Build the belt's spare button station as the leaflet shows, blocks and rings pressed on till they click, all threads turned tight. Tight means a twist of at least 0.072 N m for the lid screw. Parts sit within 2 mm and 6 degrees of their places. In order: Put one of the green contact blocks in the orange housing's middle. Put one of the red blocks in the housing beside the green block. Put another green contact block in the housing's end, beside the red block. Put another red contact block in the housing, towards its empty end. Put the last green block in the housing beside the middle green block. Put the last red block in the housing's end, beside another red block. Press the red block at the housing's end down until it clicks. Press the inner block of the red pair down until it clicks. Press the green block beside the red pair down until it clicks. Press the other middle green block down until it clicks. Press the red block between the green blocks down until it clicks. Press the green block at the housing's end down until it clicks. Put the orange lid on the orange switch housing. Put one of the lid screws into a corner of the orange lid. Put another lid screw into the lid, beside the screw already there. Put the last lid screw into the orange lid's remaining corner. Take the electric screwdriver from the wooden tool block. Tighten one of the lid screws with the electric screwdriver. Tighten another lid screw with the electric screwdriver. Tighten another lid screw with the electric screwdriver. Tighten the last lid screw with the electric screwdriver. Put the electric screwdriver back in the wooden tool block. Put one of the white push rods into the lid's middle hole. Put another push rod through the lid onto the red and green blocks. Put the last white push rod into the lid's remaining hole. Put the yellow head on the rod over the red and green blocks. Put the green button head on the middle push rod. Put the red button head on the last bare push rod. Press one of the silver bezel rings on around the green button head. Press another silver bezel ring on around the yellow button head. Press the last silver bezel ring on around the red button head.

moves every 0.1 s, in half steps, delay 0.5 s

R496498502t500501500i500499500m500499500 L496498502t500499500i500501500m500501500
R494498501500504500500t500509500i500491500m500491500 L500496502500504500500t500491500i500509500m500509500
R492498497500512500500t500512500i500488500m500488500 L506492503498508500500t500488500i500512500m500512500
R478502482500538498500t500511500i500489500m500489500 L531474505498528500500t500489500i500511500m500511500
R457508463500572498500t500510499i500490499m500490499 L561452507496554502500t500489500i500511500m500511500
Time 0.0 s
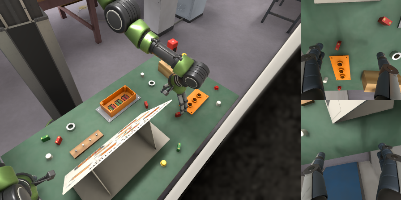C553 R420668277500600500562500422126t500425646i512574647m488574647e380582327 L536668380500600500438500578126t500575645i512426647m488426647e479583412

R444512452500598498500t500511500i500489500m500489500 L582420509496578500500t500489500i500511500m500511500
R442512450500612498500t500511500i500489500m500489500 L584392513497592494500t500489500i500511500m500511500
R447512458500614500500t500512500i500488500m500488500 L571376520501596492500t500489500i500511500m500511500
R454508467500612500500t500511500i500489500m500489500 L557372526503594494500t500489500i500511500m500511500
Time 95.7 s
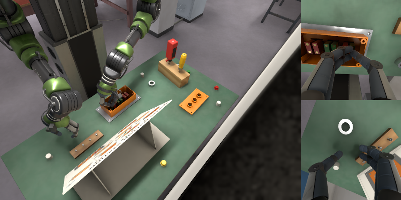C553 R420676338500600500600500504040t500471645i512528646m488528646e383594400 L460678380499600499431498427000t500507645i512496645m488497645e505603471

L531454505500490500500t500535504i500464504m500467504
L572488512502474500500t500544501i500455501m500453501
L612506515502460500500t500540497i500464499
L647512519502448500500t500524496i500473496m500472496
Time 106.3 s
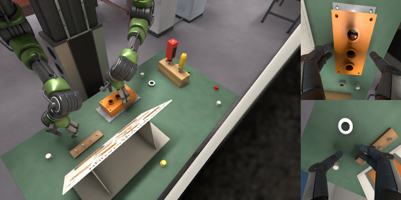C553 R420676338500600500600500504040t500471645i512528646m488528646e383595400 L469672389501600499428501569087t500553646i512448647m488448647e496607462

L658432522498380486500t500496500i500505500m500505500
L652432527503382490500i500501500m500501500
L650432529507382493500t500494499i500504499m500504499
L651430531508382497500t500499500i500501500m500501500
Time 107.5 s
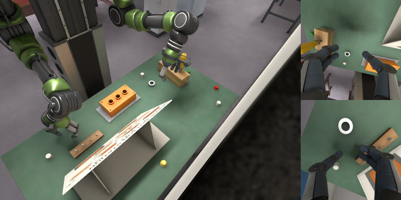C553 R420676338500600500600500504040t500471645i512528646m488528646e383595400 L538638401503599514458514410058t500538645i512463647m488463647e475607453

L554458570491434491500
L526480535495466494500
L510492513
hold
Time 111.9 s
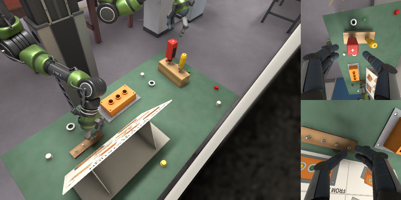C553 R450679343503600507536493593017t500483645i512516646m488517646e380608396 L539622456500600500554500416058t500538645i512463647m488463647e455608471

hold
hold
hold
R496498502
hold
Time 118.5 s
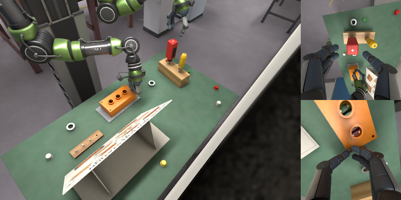C553 R490672398495600508460491591004t500489644i512509646m488509645e401608394 L540622456500600500554500416058t500538645i512463647m488463647e455608471

Rt500496500i500503500m500504500
Ri500505500
Rt500498501m500503501
Rt500498501m500503501
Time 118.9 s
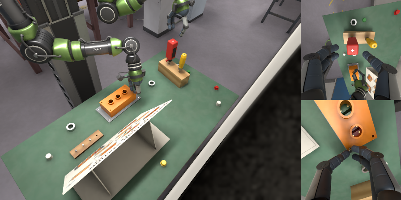C553 R490672398495600508460491591006t500488645i512511646m488510645e401608394 L540622456500600500554500416058t500538645i512463647m488463647e455608471

R498494500
R498482500
R493472495500502500500t500498500i500501500m500502500
R486464483500506500500
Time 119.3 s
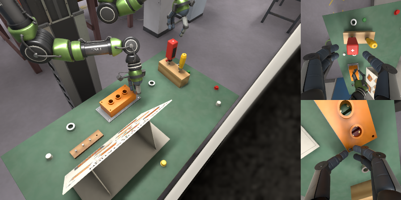C553 R490672398495600508460491591013t500485645i512515646m488513646e401608394 L540622456500600500554500416058t500538645i512463647m488463647e455608471

R467474459500514500500
R443492428500524500500
R422506400500534500500
R408506380500542500500
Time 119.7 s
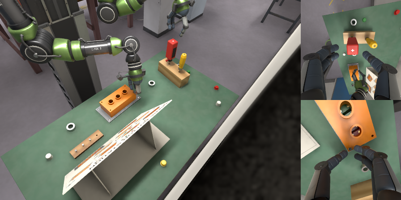C553 R489669398495600508461491592017t500483645i512516646m488516646e401608393 L540622456500600500554500416058t500538645i512463647m488463647e455608471

R403504374498546500500
R403506376498546500500
R406514380496546500500
R408520380496546500500
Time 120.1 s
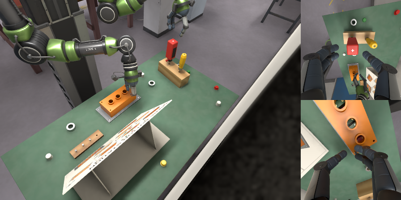C553 R482668388496600508472491596018t500482645i512517646m488517646e393609392 L540622456499600500554500416058t500538645i512463647m488463647e455608471

R408526380496546500500
R408532378496546500500
R414532383496542498500
R424528396496538498500
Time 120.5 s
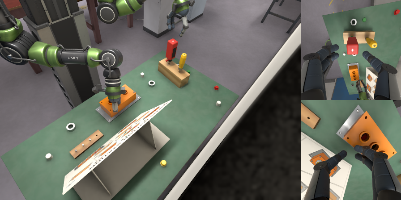C553 R466669366499600509499491600018t500482645i512517646m488517646e381609392 L539622456500600500554500416058t500538645i512463647m488463647e455608471

R445524424496528498500
R471522461
R490520487498504500500
hold
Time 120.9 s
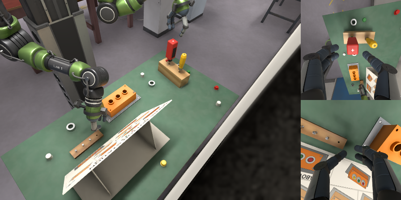C553 R451674345501600508526492596018t500482645i512517646m488517646e378608397 L540622456500600500554500416058t500538645i512463647m488463647e455608471

R500504502
hold
hold
hold
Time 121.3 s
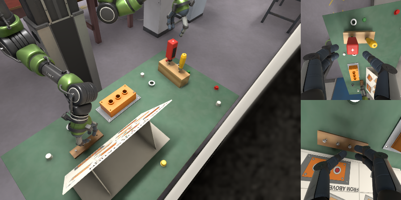C553 R444679335503600507537492593018t500482645i512517646m488517646e379608398 L539622456500600500554500416058t500538645i512463647m488463647e455608471

hold
hold
R498510500
R500522500
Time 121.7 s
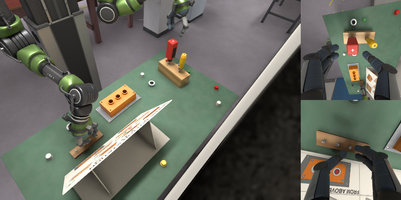C553 R444679335503600507537493593018t500482645i512517646m488517646e380608398 L539622456500600500554500416058t500538645i512463647m488463647e455608471

R500528500
R498528500
R498518500
hold
R500502502498500500500
Rt500503500i500496500m500497500
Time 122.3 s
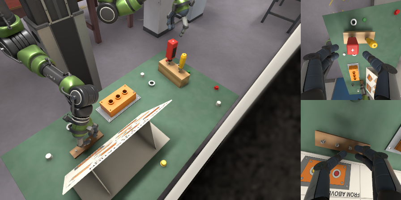C553 R444682335503600507537493593018t500482645i512517646m488517646e380608397 L539622456500600500554500416058t500538645i512463647m488463647e455608471

Rt500504500i500495500m500496500
Rm500496500
Rt500504500i500495500m500496500
Rt500504500m500496500
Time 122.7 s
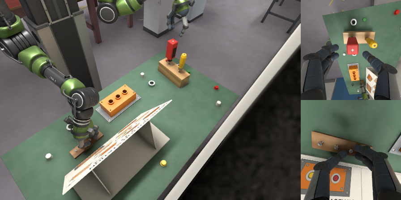C553 R444684335503600506537493593018t500482645i512517646m488517646e380608397 L539622456500600500554500416058t500538645i512463647m488463647e455608471

Rt500501500i500499500m500499500
Rt500502499i500498499m500498499
Rt500502499i500497499m500498499
hold
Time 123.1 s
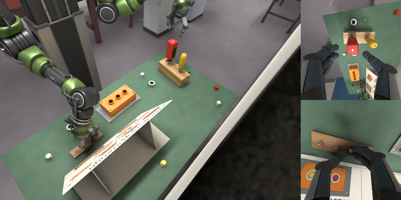C553 R444684335502600506537494593009t500486645i512511647m488512646e380608397 L539622456500600500554500416058t500538645i512463647m488463647e455608471

hold
R498486498
R498470500
R501450506500498500500
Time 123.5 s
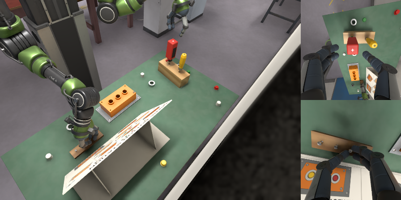C553 R444684335502600506537494593005t500488644i512510646m488510646e380608397 L539622456500600500554500416058t500538645i512463647m488463647e455608471

R507438523500492500500
R525446562500478500500
R542460602500464500500
R557462632500454502500
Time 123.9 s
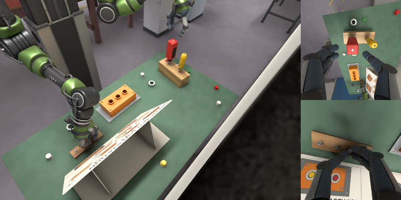C553 R444683335502600506537494593004t500489644i512509646m488509645e380608397 L540622456500600500554500416058t500538645i512463647m488463647e455608471

R563454650502450502500
R566450654502450502500
R564456654504450500500
R566468652504446498500
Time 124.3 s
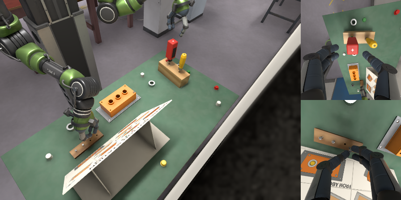C553 R448674344502600506527494596004t500489644i512509646m488509645e376608398 L540622456500600500554500416058t500538645i512463647m488463647e455608471

R566478654504440498500
R568490657502438498500
R570496655502440498500
R562498638502450500500
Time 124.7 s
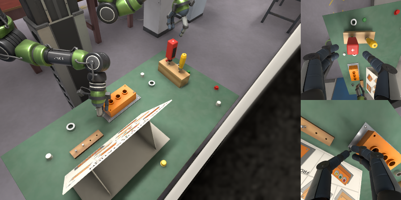C553 R461665372499600506494494600004t500489644i512509646m488509645e374608393 L539622456500600500554500416058t500538645i512463647m488463647e455608471

R551500613502464500500
R530512567502480500500
R511524527
R498522502
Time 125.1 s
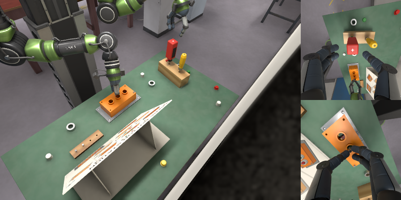C553 R471663396497600505463494593004t500489644i512509646m488509645e382609390 L539622456500600500554500416058t500538645i512463647m488463647e455608471

hold
hold
hold
R498500500
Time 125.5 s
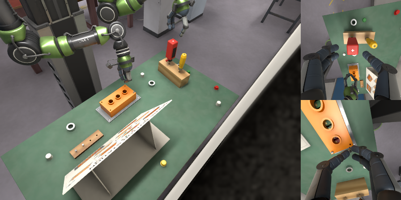C553 R478666410496600505448494585004t500489644i512509646m488509645e390609392 L540622456500600500554500416058t500538645i512463647m488463647e455608471

hold
hold
hold
R498506500502500504500
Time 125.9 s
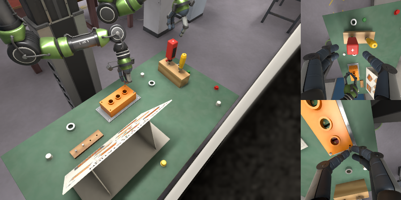C553 R477667409497600506448493585004t500489644i512509646m488509645e389609391 L539622456500600500554500416058t500538645i512463647m488463647e455608471

R500512502503500508500
R500516502503500510500
R500516502503500508500
R500516502
R498516500500500502500
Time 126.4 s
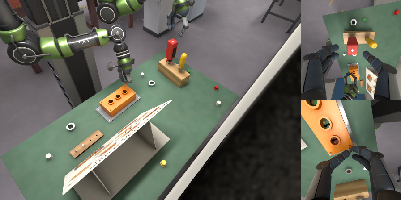C553 R477667409496600506448493585004t500489644i512509646m488509645e389609391 L540622456500600500554500416058t500538645i512463647m488463647e455608471

R498514500
R496512500
R496508500
hold
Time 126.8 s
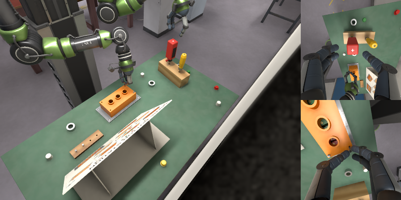C553 R478670410491599508449489585004t500489644i512509646m488509645e392609392 L540622456500600500554500416058t500538645i512463647m488463647e455608471

hold
hold
Rt500501500
Ri500499500
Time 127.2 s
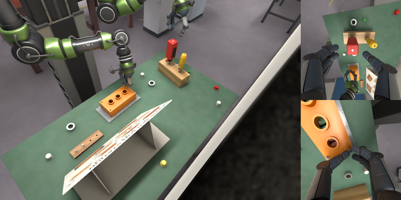C553 R478672410491599507449489585004t500489644i512509646m488509645e392609392 L540622456500600500554500416058t500538645i512463647m488463647e455608471

Rt500499500i500501500m500501500
Rt500498500i500502500m500503500
Rt500496500i500504500m500504500
Ri500503500
Ri500504500m500503500
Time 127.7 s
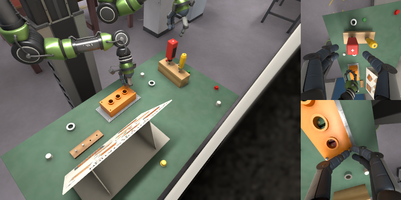C553 R478672410491599507449489585004t500489645i512509646m488509645e392609392 L540622456500600500554500416058t500538645i512463647m488463647e455608471

Rt500498501i500503500m500503501
R498500500t500497501m500502501
R498490500
R498476498t500498500i500502500m500502500
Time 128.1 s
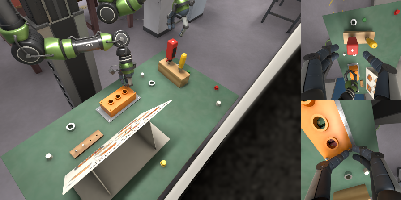C553 R478672410491599507449489585009t500486645i512512646m488512645e392609392 L540622456500600500554500416058t500538645i512463647m488463647e455608471

R490466485500506500500m500502500
R480466464500514500500
R459480426498528500500
R441496390498542498500
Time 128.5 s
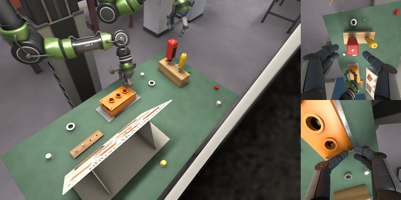C553 R478672410491599507449489585014t500484645i512515646m488515646e392609392 L540622456500600500554500416058t500538645i512463647m488463647e455608471

R426504364498552498500
R421504352498556498500
R421506352498556498500
R421512354496556498500t500499500
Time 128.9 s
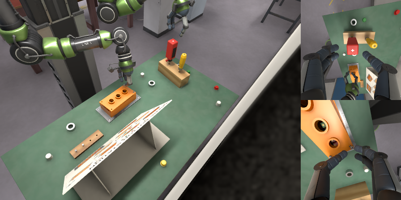C553 R476667406491599508453489588017t500483645i512517646m488517646e389609391 L540622456500600500554500416058t500538645i512463647m488463647e455608471

R421518358496556498500t500498501
R421522358496556498500
R405528354494556505500m500479496
R394530347494552505500m500454494
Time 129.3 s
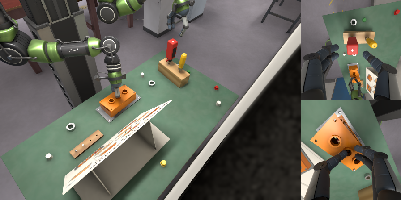C553 R464667383495599510481489598017t500483645i512517646m488517646e377608391 L540622456500600500554500416058t500538645i512463647m488463647e455608471

R400526346496550498500
R413528353496552498500m500491498
R429522369494550501500m500502501
R445518390494544501500
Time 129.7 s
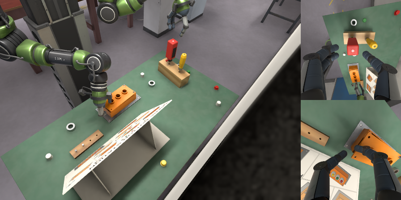C553 R453671357500600509521491597034t500482645i512517646m488549650e374607397 L541623457499600499554500416058t500538645i512463647m488463647e455608472

R468518431m500503501
R484520470
hold
R496506500
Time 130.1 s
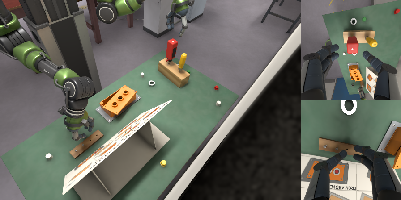C553 R437675333504600508547491588016t500482645i512517646m488513645e379608399 L538621455500600500554500416058t500538645i512463647m488463647e455608471

hold
hold
hold
hold
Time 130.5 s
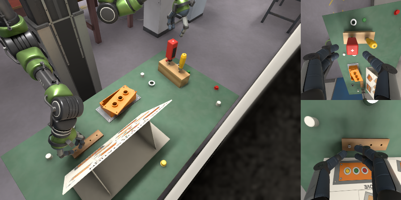C553 R432678322505600506559492580018t500482645i512517646m488516646e383609397 L540622456499600500554500416058t500538645i512463647m488463647e455608471

hold
hold
hold
R498512502
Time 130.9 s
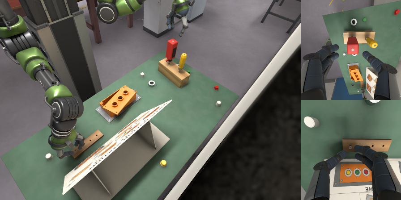C553 R432679322504600505559493580018t500482645i512517646m488516646e383609397 L539622456500600500554500416058t500538645i512463647m488463647e455608471

R500522502
R500530502
R500528502
R498520500
hold
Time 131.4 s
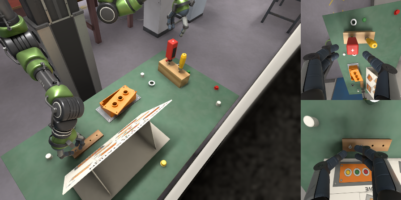C553 R432679322504600505559493580018t500482645i512517646m488516646e383609397 L539622456500600500554500416058t500538645i512463647m488463647e455608471

R498502500
hold
Rt500503501i500496500m500496500
Ri500495500
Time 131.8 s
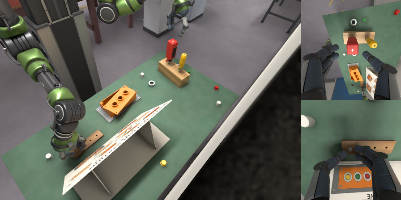C553 R432684322504600505559493580018t500482645i512517646m488516646e384609396 L540622456500600500554500416058t500538645i512463647m488463647e455608471

Rt500504500m500495500
Rt500505500i500495500m500495500
Rt500503499i500498499m500498499
Rt500503499i500498499m500498499
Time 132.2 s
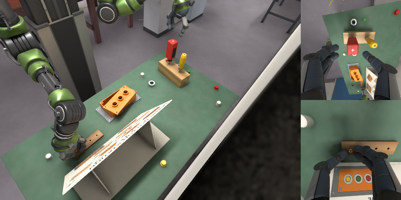C553 R432684322504600505559493580015t500484645i512515647m488515646e384609396 L539622456500600500554500416058t500538645i512463647m488463647e455608471

Rt500503499i500498499m500498499
hold
hold
hold
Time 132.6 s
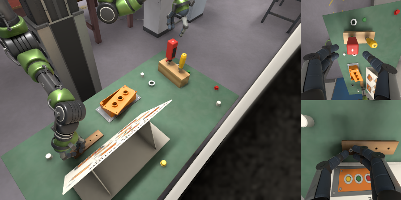C553 R432684322504600505559493580006t500488645i512511646m488511646e384609396 L539622456500600500554500416058t500538645i512463647m488463647e455608471

R498488500
R498474502
R501452506500498500500
R504440522500494500500
